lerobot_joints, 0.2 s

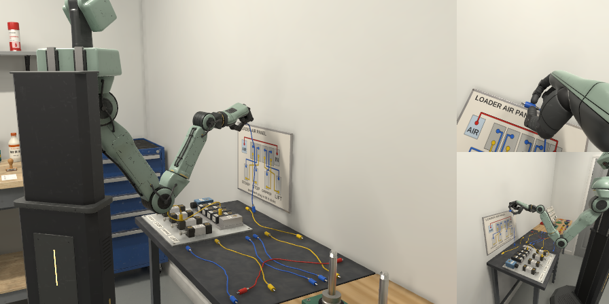R joints 38 26 122 6 -59 13, 650 -374 410, 76 -29 -59, 40 -51 76, 0, tips 24 43 129, 27 70 130, 8 54 76, -14 52 67. Torso joints 668. Base. Camera -1187 -768 651, 95 24 -19, 25 -97 0
{"j1.pos": 37.6, "j2.pos": 26.2, "j3.pos": 122.0, "j4.pos": 5.8, "j5.pos": -59.0, "j6.pos": 12.8, "grip.pos": 0, "thumb_x.pos": 24.0, "thumb_y.pos": 43.0, "thumb_z.pos": 128.9, "index_x.pos": 26.8, "index_y.pos": 69.8, "index_z.pos": 130.4, "middle_x.pos": 8.1, "middle_y.pos": 54.4, "middle_z.pos": 76.0, "ring_x.pos": -13.6, "ring_y.pos": 52.2, "ring_z.pos": 66.9, "t1.pos": 668.4, "forward.pos": 0.0, "left.pos": 0.0, "turn_left.pos": 0.0}

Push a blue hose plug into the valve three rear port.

{"j1.pos": 28.7, "j2.pos": 27.7, "j3.pos": 118.6, "j4.pos": -4.6, "j5.pos": -56.7, "j6.pos": 18.3, "grip.pos": 0, "thumb_x.pos": 25.5, "thumb_y.pos": 57.8, "thumb_z.pos": 120.9, "index_x.pos": 27.4, "index_y.pos": 55.9, "index_z.pos": 122.2, "middle_x.pos": 8.1, "middle_y.pos": 53.8, "middle_z.pos": 75.8, "ring_x.pos": -13.6, "ring_y.pos": 51.4, "ring_z.pos": 67.3, "t1.pos": 668.4, "forward.pos": 0.1, "left.pos": 0.0, "turn_left.pos": 0.0}
